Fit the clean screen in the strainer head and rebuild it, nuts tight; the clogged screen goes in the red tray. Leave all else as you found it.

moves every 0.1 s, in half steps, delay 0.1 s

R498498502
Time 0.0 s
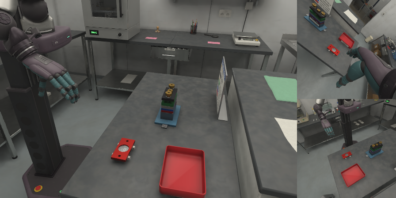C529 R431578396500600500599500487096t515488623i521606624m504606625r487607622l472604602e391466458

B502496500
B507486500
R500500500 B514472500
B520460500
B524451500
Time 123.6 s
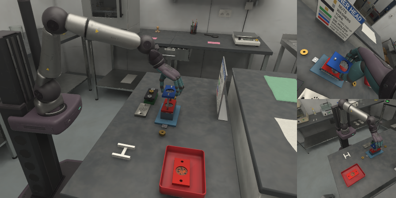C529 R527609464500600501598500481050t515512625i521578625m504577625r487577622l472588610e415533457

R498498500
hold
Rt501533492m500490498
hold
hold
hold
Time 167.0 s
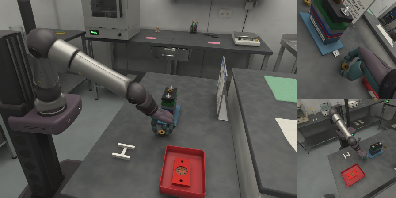C529 R517638427500600500596500527026t515522625i524562626m506563626r490540566l479539559e413546425

Rt500505499i500497499m500498499
Rt501513498i499497498m500497498r500500498l500500499
Rt502520495i499495497m500495496r500500497l501500497
Rt502520495i498492497m500492496
Ri498489496m499491496r500500497l501501497
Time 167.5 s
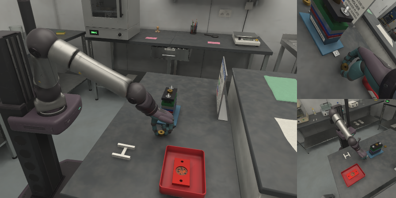C529 R517638427500600500596500527022t515524624i524560626m506561625r490540564l479539558e413546425

Rr500500497
R498488502l500500498
R498470502r500500497l500500498
R498440502
R498408500r500501497l500501498
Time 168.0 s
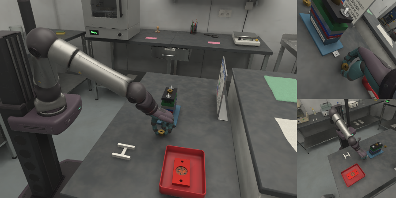C529 R517637427500600500596500527021t515524624i524560626m506560625r490540560l479540554e413545426

R498382500
R498366500
R501362508500498500500r500501499l500501498e477474532
R504364519500494500500
R510380543500476502500
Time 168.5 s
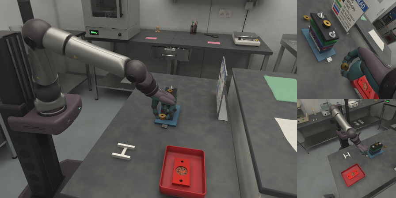C529 R517612428500600500596500527021t515524624i524560626m506560625r490541557l478541551e407538433

R517406572500446502500r499501499
R524438599500420500500
R528468618500406500500
R526488611502412500500
R519500590502426500500
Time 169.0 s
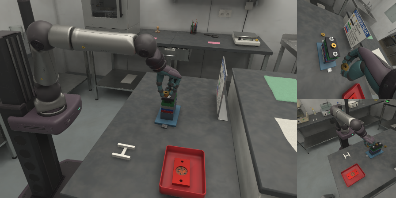C529 R522597444500600499575501566021t515524624i524560625m506560625r490542556l478542551e417544430

R512512562502450500500
R506524539500472500500
R502526522500488500500
R501520510
hold
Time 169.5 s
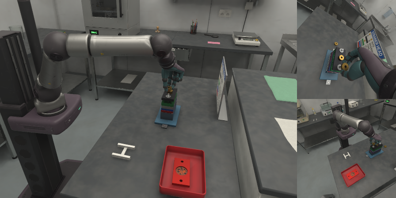C529 R524600455500600500554500584021t515524624i524560625m506560625r490542556l478542551e424549429

hold
hold
hold
R498500502
R500502504
R500506504
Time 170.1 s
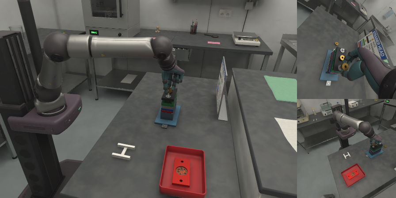C529 R524601456500600500554500584021t515524624i524560625m506560625r490542556l478542551e425550429

R500508504
R500510502
R498510500
R498510500
R498510500
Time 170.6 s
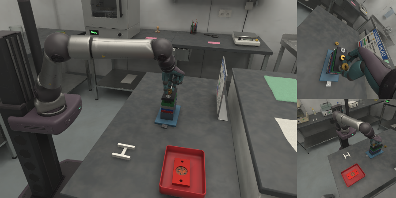C529 R525603456500600500554500584021t515524624i524560625m506560625r490542556l478542551e425550428

R498512500
R498512500
R498510500
Rt500519495m500492497r500501500
R498498500
hold
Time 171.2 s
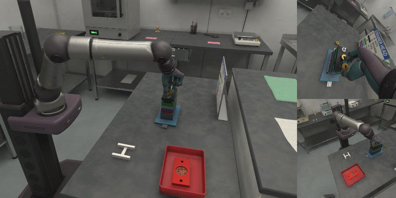C529 R525605456500600500554500584021t515524624i524559625m506560625r490543556l478542551e425550428

hold
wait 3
R500498498500546500500
R500500498500592500500
R500500498500626500500
R500500496498636498500
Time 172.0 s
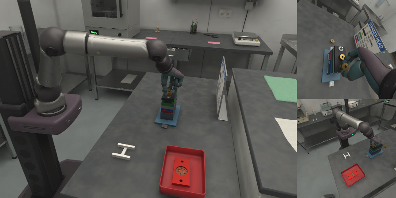C529 R525605456499600500575501566021t513524624i524559625m506560625r490543556l478542551e421546431

R498500496498630498500t504519496i498490497m500492497
R498500496498624498500
R496500496500618498500
R496500496500618498500
R496500496498618498500
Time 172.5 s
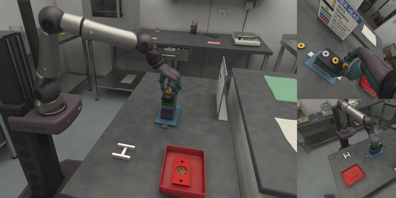C529 R525605456499600500599501483020t513525624i524559626m506561626r490543556l478542551e412532456

R496498498498594498500
R496498498496558498500t505518495i498489496m500491496
hold
hold
hold
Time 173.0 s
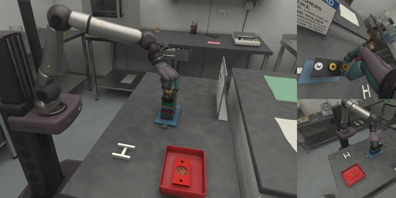C529 R525605455501600500578499438021t514525624i525559626m507561626r490543556l478542551e415532468

hold
Rt503512498i498493498m500494498
Rt501503500i499498500m500499500
Rt500498500i500501500m500501500
Rt500497500i500503500m500503500
Rt500494499i500509499m500509499r500500501l500500501
R498500500t501495500i500512499m500510499r500498503l500499504
Rt501501500i499508499m500507499r500499503l501497504
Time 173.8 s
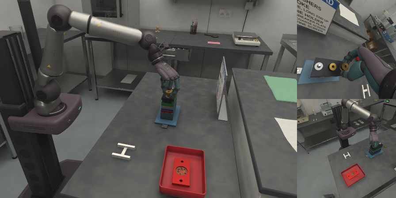C529 R525605455500600499578499438032t514520624i525566626m507568626r490543557l478542551e415532468

Rt501504500i499503500m500501500r500498506l500499504
R498498500500494500500t500499500i499504500m500504500r500500504l500500502
R496498500500472500500r500500504l501500502
R498498500502450500500t500497500i500503500r500500502l501500502
R511498495502434500500r500500502
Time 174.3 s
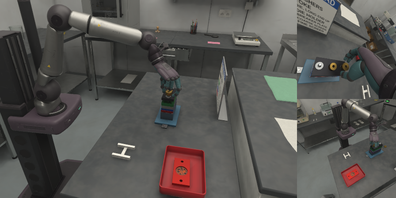C529 R525605456500600499583500444042t515518624i523575625m507575625r490541564l478540557e414532466

R524496497500436500500l500500502e508508447
R536498506500454500500r500499501e522514458
R537498514r500499501
R541498514t500505500
R540498504500498498500t501510499l501499501
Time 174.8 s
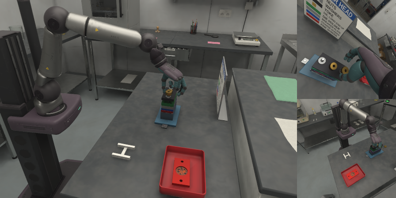C529 R529605456499600500597501474050t514510625i524575625m507576625r490540565l478540559e416533460

R533498487t500513499
R519498472t498512499
R500498464t497509499
R482500460t496504499
R468500464t495500500
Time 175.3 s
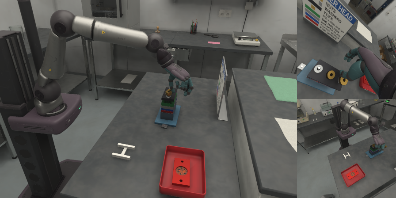C529 R535605454500600500597500475035t519525623i524575625m507576625r490540566l479539560e420535458

R459502474t494495501
R455502489t494490502
R461504508t495486502
R475504526t499484502
R492502535t502486502
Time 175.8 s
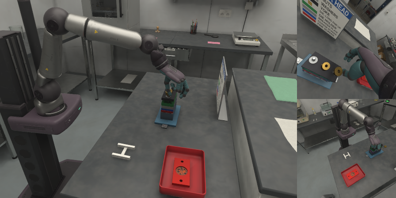C529 R529605450500600500597500475034t511527623i524575625m507576625r490540566l479539560e415533457

R512500539t505490501
R524500537t507495501
R536500526t509501501
R537500512t509508501
R533500493t507513500
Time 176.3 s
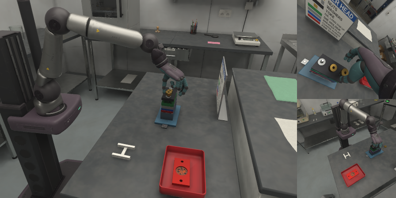C529 R531605457500600500597500476056t512504625i524575625m507576625r490540566l479539560e417534459

R519500476t503515499
R502500464t499512499
R482498462t497507499
R468500464t494502500
R457502471t491497500
